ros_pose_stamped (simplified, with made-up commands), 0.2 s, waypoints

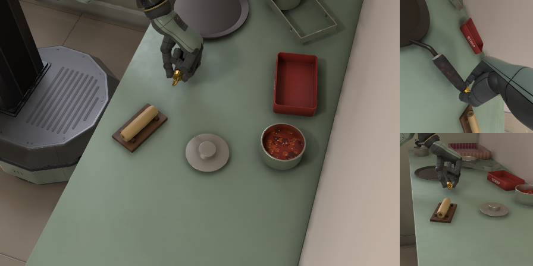R 658 -186 52, -4 -43 -90, 99 9 -8, 7, tips 20 38 149, 21 75 150, 9 53 77, -13 51 68. Camera 1010 -949 1122, -19 49 -85, 93 36 0
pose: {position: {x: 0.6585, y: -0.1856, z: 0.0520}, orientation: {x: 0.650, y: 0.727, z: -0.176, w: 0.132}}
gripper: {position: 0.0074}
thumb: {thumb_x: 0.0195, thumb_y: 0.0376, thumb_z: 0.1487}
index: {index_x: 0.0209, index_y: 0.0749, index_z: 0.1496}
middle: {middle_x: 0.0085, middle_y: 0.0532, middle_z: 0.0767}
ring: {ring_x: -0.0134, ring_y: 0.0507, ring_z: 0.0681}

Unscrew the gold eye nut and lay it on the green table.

pose: {position: {x: 0.6578, y: -0.1864, z: 0.0508}, orientation: {x: 0.668, y: 0.708, z: -0.088, w: 0.211}}
gripper: {position: 0.0000}
thumb: {thumb_x: 0.0206, thumb_y: 0.0521, thumb_z: 0.1446}
index: {index_x: 0.0229, index_y: 0.0616, index_z: 0.1455}
middle: {middle_x: 0.0085, middle_y: 0.0531, middle_z: 0.0767}
ring: {ring_x: -0.0133, ring_y: 0.0505, ring_z: 0.0682}
